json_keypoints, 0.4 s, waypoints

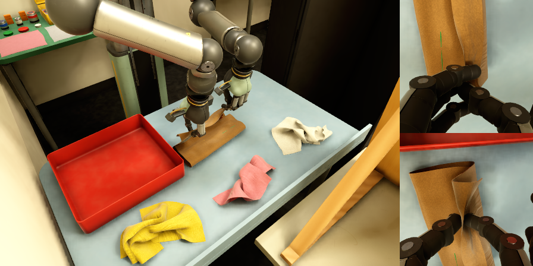R 443 -90 98, -24 0 -97, -97 0 24, 0, tips 0 -13 145, 23 78 145, 0 4 147, -23 78 145. L 435 78 117, -24 0 -97, -97 -1 24, 0, tips 0 -1 140, 23 6 142, 0 -9 149, -23 6 142. Base. Camera 974 -440 714, -58 41 -70, 60 80 -2
{"right": {"points": [472.6, -89.9, 214.5, 453.0, -90.1, 95.7, 433.6, -90.1, 100.5], "thumb": [0.0, -13.4, 145.1], "index": [23.0, 78.1, 144.7], "middle": [0.0, 4.2, 147.2], "ring": [-23.0, 77.9, 144.9]}, "left": {"points": [463.4, 78.5, 233.1, 425.0, 78.4, 118.9, 444.5, 78.5, 114.1], "thumb": [0.0, -0.9, 140.2], "index": [23.0, 5.9, 141.5], "middle": [0.0, -9.5, 149.3], "ring": [-23.0, 5.8, 142.0]}, "base": [0.0, 0.0, 0.000]}

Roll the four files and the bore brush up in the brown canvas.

{"right": {"points": [479.1, -90.0, 224.2, 467.1, -90.5, 104.4, 447.1, -90.5, 108.1], "thumb": [0.0, -5.2, 141.4], "index": [23.0, 78.2, 144.4], "middle": [0.0, -8.9, 140.3], "ring": [-23.0, 77.7, 145.0]}, "left": {"points": [474.2, 79.2, 246.6, 442.7, 78.8, 130.4, 462.7, 78.9, 126.7], "thumb": [0.0, -10.8, 134.2], "index": [23.0, 6.7, 141.1], "middle": [0.0, 9.2, 141.4], "ring": [-23.0, 6.7, 141.4]}}
